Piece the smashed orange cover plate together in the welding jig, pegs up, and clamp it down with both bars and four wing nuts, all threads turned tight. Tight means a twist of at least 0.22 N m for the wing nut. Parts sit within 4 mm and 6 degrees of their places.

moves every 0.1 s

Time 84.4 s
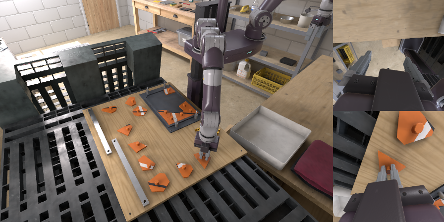C541 R537690385500600500406500535015e542582433 L724623553500600500410500456094e671521554

R496479511499503500500
R492468521500507500500
R487464531501511500500
R482469542501515500500
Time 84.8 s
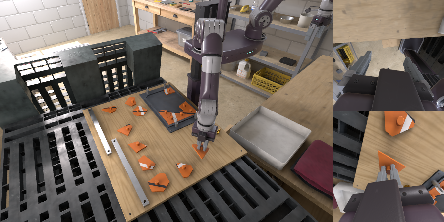C541 R534679393500600498410501543015e540567437 L724623553500600500410500456094e671521554

R478478550502518500500
R475489559502521500500
R473496564501523500500
R472499566501524500500
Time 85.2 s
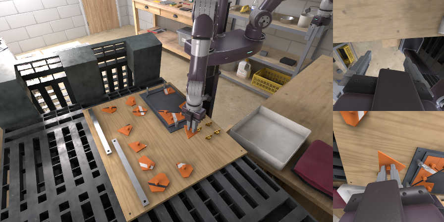C541 R524673416500600498426502567015e532553445 L724623553500600500410500456094e671521554

R472499566501524500500
R472499566501524501500
R472500567502524501500
R473500567501524500500
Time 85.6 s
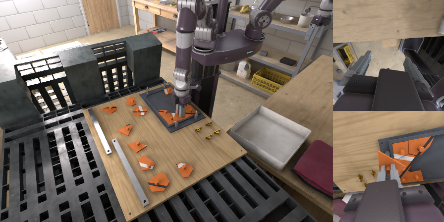C541 R513673443499600499454501589015e519547454 L724623553500600500410500456094e671521554

R473500566501524500500
R473499566501524500500e459499539 Le499500499
R472500566501524500500e458501545
R473500567501523500500e459502551
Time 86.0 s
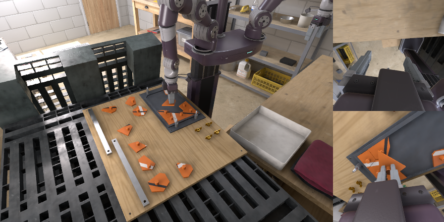C541 R502673470500600499486502599015e501547470 L724623553500600500410500456094e671521554

R473500565501523501500e462502555
R475505562501523501500e466507555
R477512556502521500500e470513551
R481520547502517500500e475521543 Le498499499
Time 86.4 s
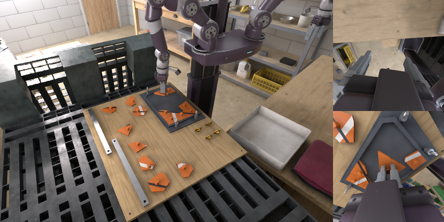C541 R491676495500600498518502598015e486549495 L724623553500600500410500456094e671521554

R485524537501513501500
R490522525501509501500
R495516516501506500500
R498509508
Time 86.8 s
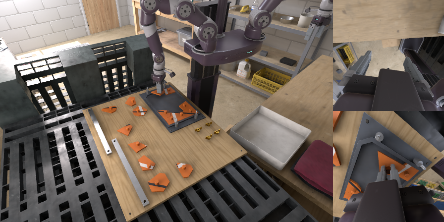C541 R487684506500600499532501595015e480558506 L724623553500600500410500456094e671521554

hold
hold
hold
hold
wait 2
